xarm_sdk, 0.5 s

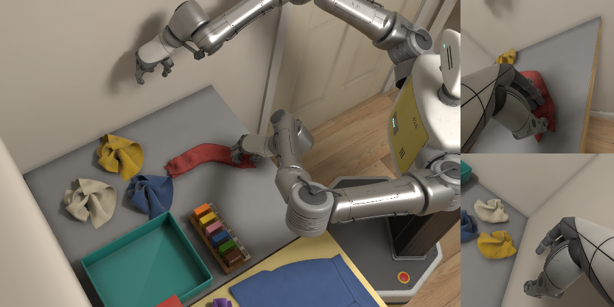R 851 -133 282, 5 -13 -99, 93 35 0, 34, tips 13 16 134, 16 86 136, 7 47 80, -11 43 72. L 569 -29 19, 15 -4 -99, -95 28 -16, 23, tips 15 -31 134, 25 -70 136, 7 -71 135, -11 -71 131. Base. Camera 737 869 1504, -7 -52 -85, -100 3 6
right.set_servo_cartesian([851.1, -132.9, 282.3, 179.8, 7.8, 110.8])
right.set_gripper_position(280)
right.move_thumb(12.9, 16.0, 134.2)
right.move_index(16.5, 85.5, 135.5)
right.move_middle(6.8, 47.2, 80.2)
right.move_ring(-10.8, 43.3, 71.6)
left.set_servo_cartesian([568.8, -29.1, 19.0, -171.0, 0.1, -106.3])
left.set_gripper_position(188)
left.move_thumb(15.4, -31.4, 133.7)
left.move_index(24.6, -70.5, 135.6)
left.move_middle(6.6, -70.6, 135.1)
left.move_ring(-11.5, -71.0, 131.3)
base.move(0.0, 0.0, 0.0)

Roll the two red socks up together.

right.set_servo_cartesian([851.4, -132.9, 282.3, 179.8, 7.8, 110.8])
right.set_gripper_position(278)
right.move_thumb(13.1, 15.9, 134.3)
right.move_index(16.5, 84.8, 135.6)
right.move_middle(6.9, 47.2, 80.3)
right.move_ring(-10.8, 43.4, 71.3)
left.set_servo_cartesian([572.6, -30.1, 17.0, -170.9, 0.1, -106.3])
left.set_gripper_position(116)
left.move_thumb(15.3, -35.1, 132.9)
left.move_index(24.6, -66.0, 134.8)
left.move_middle(6.5, -67.5, 134.6)
left.move_ring(-11.5, -65.0, 131.3)
base.move(0.1, -0.1, 0.0)
